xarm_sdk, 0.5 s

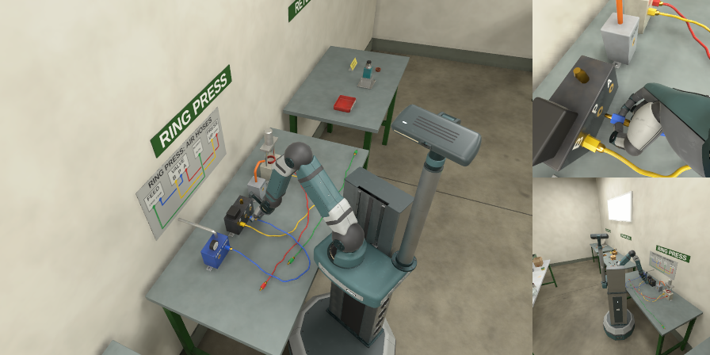R 118 -493 45, 62 -31 -72, -78 -34 -52, 4, tips 17 32 108, 19 56 109, 7 46 62. Base. Camera 804 490 1473, -45 -56 -70, -73 68 -7
arm.set_servo_cartesian([118.2, -493.2, 45.1, -144.1, -26.6, -84.7])
arm.set_gripper_position(36)
arm.move_thumb(17.1, 32.0, 107.6)
arm.move_index(19.3, 56.5, 108.8)
arm.move_middle(6.5, 45.5, 61.6)
base.move(0.0, 0.0, 0.0)

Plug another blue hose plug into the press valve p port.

arm.set_servo_cartesian([119.2, -498.1, 44.8, -144.1, -26.6, -84.7])
arm.set_gripper_position(0)
arm.move_thumb(17.6, 41.4, 100.4)
arm.move_index(21.4, 40.5, 98.7)
arm.move_middle(6.6, 45.5, 61.7)
